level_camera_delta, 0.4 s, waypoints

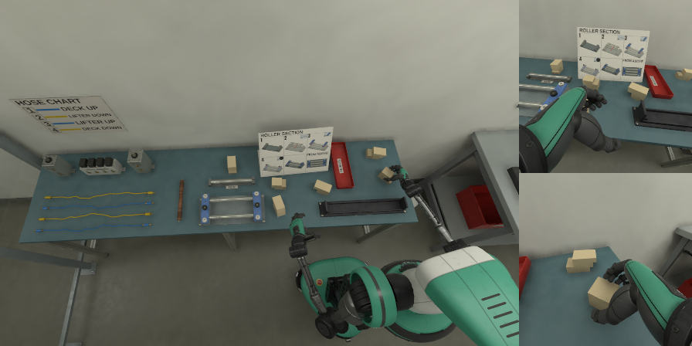R 774 1434 646, -41 83 38, 59 -7 81, 65, tips 15 6 124, 21 87 125, 7 85 122, -13 88 121, -28 90 109. L 247 1318 317, 55 79 27, 44 0 -90, 76, tips 15 -1 125, 21 -92 126, 4 -93 125, -12 -93 122, -28 -94 107. Base. Camera 1511, 1 91 41, 100 -1 0

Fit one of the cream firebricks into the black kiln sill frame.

R502508514486510506503t500500500i500500500m491505508r500498500l500500500 L500501504499500500501t500500500i500500500m500500500r500500500l500500500 B500500500
